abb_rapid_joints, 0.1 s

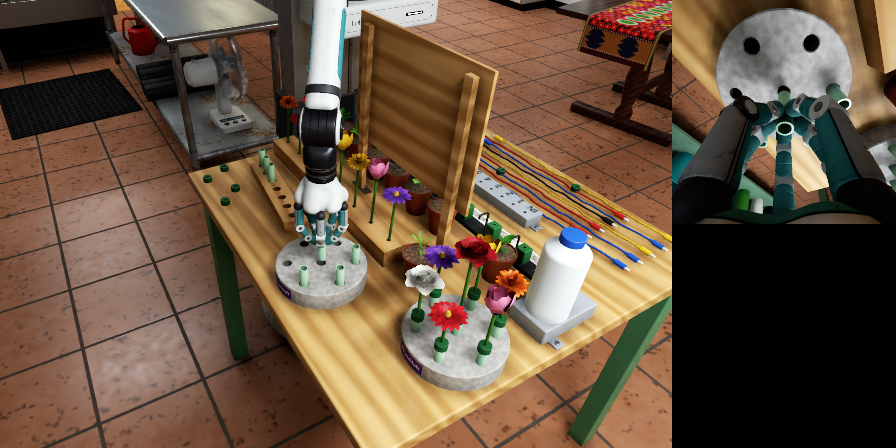R joints 36 66 76 0 39 -42, 562 -368 914, 0 0 -100, 99 11 0, 13, tips 0 -14 147, 15 -5 147, 8 12 147, -8 11 147, -13 -4 147. Torso joints 880. Base. Camera 1276 -750 1578, -68 40 -61, 50 87 1
MoveAbsJ [36.2,65.5,75.8,-0.2,38.8,-42.2], vmax, fine, tool0;
g_MoveTo 12.6;
Set_thumb [0.0,-13.9,146.8];
Set_index [14.9,-4.9,146.7];
Set_middle [8.2,12.3,147.0];
Set_ring [-8.5,11.3,146.8];
Set_little [-13.1,-4.1,146.7];
Set_torso [880.0];
Set_base [0.0,0.0,0.0];

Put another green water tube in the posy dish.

MoveAbsJ [36.2,67.5,74.5,-0.2,37.9,-42.2], vmax, fine, tool0;
g_MoveTo 0.0;
Set_thumb [0.0,-4.1,141.7];
Set_index [6.9,-3.0,142.5];
Set_middle [-0.7,0.3,139.0];
Set_ring [-1.5,2.4,140.8];
Set_little [-6.2,-1.1,142.7];
Set_base [-0.2,-0.1,0.0];
